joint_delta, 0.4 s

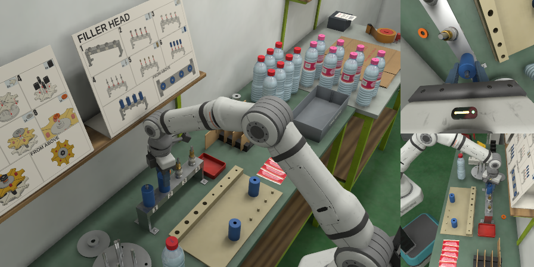R joints 50 41 80 0 60 115, 462 -482 145, 0 0 -100, -25 97 0, 37. Torso joints 523. Base. Camera 589 449 1084, -21 -75 -63, -96 27 -1

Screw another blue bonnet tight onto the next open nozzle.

R501500499500500509516 B500500500
